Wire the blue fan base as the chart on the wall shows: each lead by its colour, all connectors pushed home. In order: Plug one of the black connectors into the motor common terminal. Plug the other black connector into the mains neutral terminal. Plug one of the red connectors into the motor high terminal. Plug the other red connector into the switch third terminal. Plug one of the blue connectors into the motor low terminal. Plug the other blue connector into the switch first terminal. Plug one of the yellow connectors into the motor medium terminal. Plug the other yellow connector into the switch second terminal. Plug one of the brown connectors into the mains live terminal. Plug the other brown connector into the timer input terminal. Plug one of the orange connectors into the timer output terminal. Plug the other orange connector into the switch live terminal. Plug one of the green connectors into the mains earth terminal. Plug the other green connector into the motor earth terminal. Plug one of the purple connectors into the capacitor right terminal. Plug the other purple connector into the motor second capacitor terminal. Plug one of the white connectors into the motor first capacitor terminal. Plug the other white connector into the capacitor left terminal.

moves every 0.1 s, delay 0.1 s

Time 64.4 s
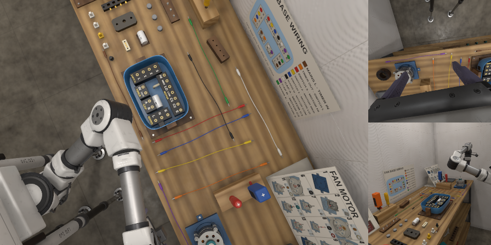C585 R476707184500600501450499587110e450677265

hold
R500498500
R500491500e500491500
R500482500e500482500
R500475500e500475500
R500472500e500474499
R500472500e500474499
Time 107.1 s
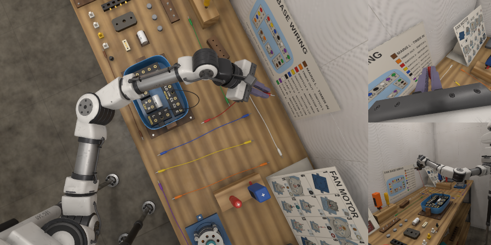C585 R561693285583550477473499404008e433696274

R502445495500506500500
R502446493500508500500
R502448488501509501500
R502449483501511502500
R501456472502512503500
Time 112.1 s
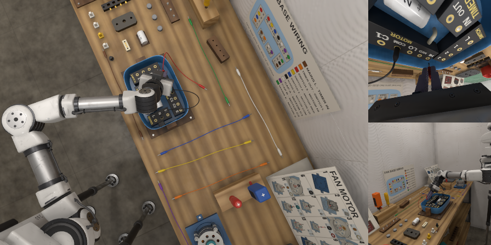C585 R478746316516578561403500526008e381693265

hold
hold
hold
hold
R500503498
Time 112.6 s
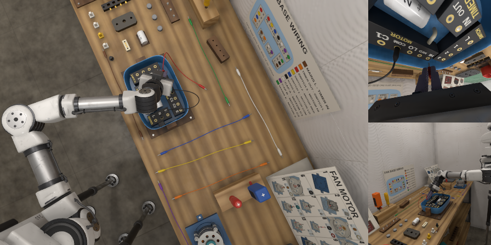C585 R478746316516578561403500526008e381693265

R499506497
R499508498
R499507500
R500508500
R500508500
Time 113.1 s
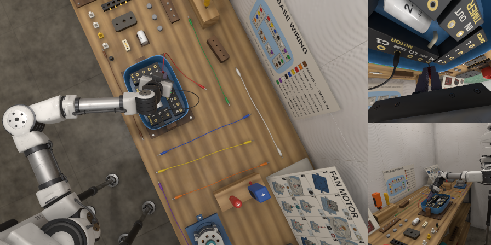C585 R478749315516578561403499526008e381695265

hold
R500503500
hold
hold
R500509500500500500500
R500515500
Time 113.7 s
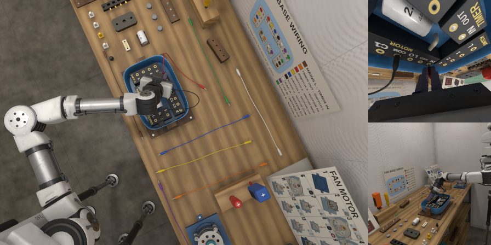C585 R478750315516577561403500526008e381696265

R500518500e499506500
R500518500
R500516500
R500514500
R500507500
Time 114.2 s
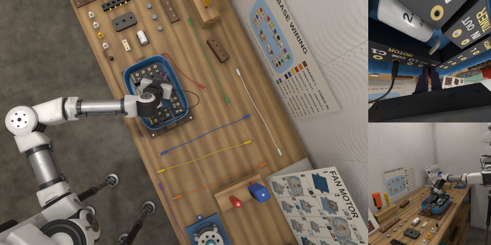C585 R478753315517575564403500526008e381698265

R500501500
R500499500
hold
hold
R500500500500500500510
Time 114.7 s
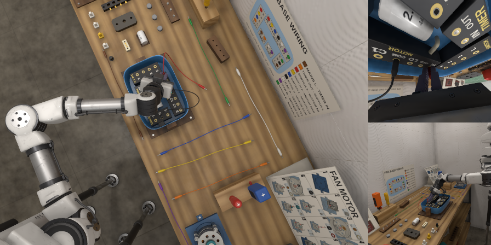C585 R478753315516577562403500526008e381697265

R500500500500500500508
hold
hold
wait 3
R499495496
R498488491
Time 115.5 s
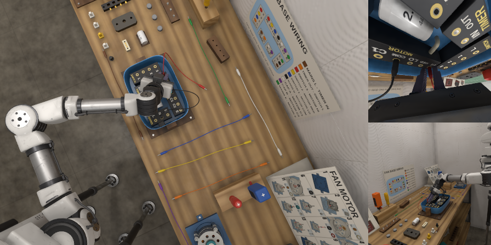C585 R478753315516577562403500526016e381697265

R498476488e494484497
R499466487e495477497
R502459490497498500500e504475500
R505457494493496501514e511475503
R507457498489493502500e520474506
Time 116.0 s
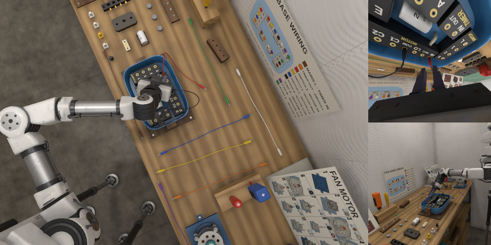C585 R477740310516578561403500525016e380689264

R508456499486490503500e525472507
R508456499484489502500
R509456499483489502500
R509457500483489501500
R511457500483488501500e535478505
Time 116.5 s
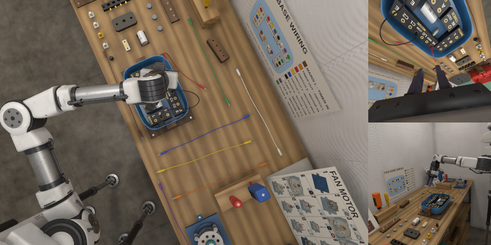C585 R482716310503592540400500507030e395675268

R513458501483488500500e537480504
R518461500483488499500e541481503
R526474500483489499500
R534488501483489498500
R536508502484489498500
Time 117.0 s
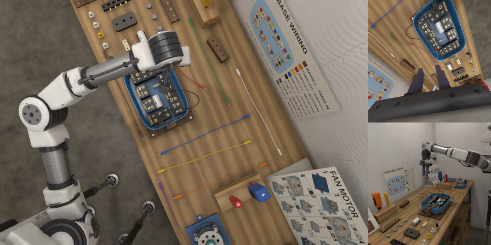C585 R489698310499599514401501488030e411668269

R533524502484488497500
R529534501484488496500
R526537501484488495500e524525504
R523539501485489495500e519526503
R520540501485489494500e517528504
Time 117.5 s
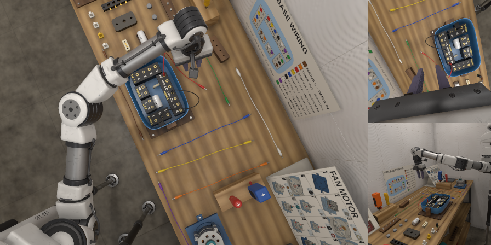C585 R507710310506598483406500467030e433679272

R517542500485488493500e509532504
R514543500485488493500e505534503
R509544499485489492500e497534503
R506545499486489491500e492537503
R503545499486488491500
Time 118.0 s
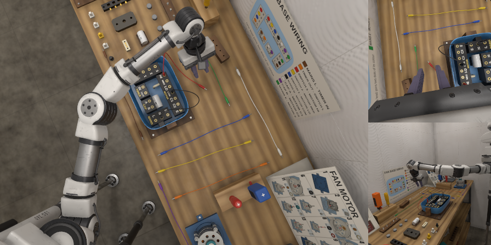C585 R514729310521590463413500451030e436693273

R502545499487489491500
R501544498490492493500
R501545498494494495500
R501542498e497523497
R501538499499499499500e501517496
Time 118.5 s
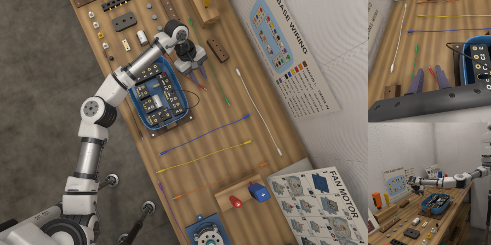C585 R515752310539578451422500437030e430711273

R501529499e503511497
R501521499
R501509500
hold
hold
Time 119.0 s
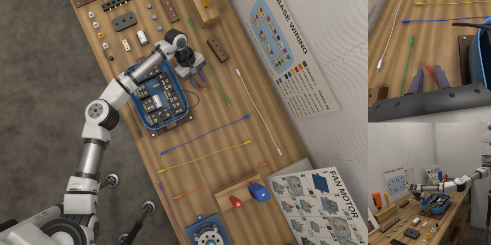C585 R516765309541577451423500437030e431717272

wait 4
R502505498
R504509497
R504511496
R503509498
R502507498
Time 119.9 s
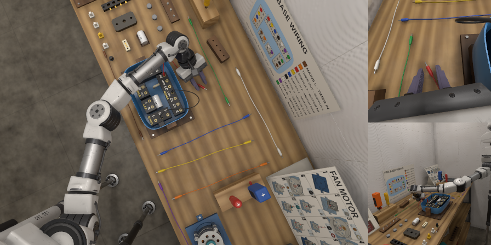C585 R517768308541577451423500437030e432719271

R501506499
hold
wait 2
R500503500500500500470
hold
hold
